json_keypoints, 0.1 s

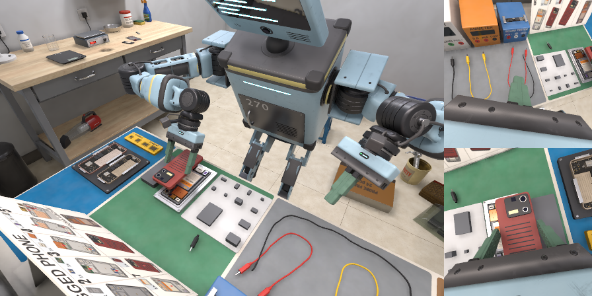R 478 -135 920, 50 -1 -87, -1 -100 0, 77. L 457 306 1041, 58 -27 -77, -43 -90 -1, 0. Base. Camera 861 299 1452, -63 -44 -64, -57 82 0
{"right": {"points": [418.0, -134.2, 1023.5, 478.4, -86.4, 919.4, 477.7, -183.7, 919.8]}, "left": {"points": [387.5, 338.4, 1133.8, 452.3, 296.5, 1041.3, 461.0, 314.6, 1041.5]}, "base": [0.0, 0.0, 0.000]}

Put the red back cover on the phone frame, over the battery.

{"right": {"points": [417.1, -131.0, 1013.1, 477.3, -85.3, 909.0, 476.8, -177.9, 909.3]}, "left": {"points": [387.5, 338.2, 1134.0, 452.4, 296.3, 1041.6, 461.1, 314.3, 1041.7]}, "base": [-0.2, 0.1, 0.000]}
